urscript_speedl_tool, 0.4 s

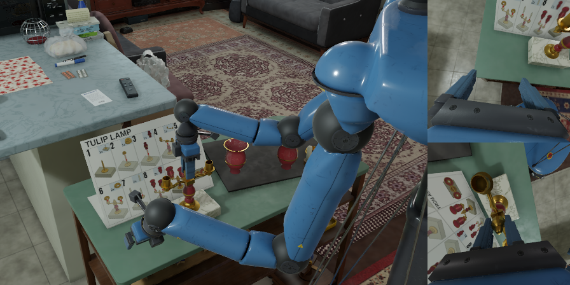R -79 877 1188, 0 100 0, 39 0 -92, 28. L -184 904 922, -28 82 51, 86 -2 50, 94. Base. Camera 1783, 0 54 84, 100 0 0

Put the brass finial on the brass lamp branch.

speedl(in_tool([0.000, 0.000, 0.010, 0.00, 0.00, 0.00]), a=5) # right
rq_move(255) # right
speedl(in_tool([0.000, 0.000, 0.000, 0.00, 0.00, 0.00]), a=5) # left
rq_move(0) # left
set_base([0.000, 0.000, 0.000])
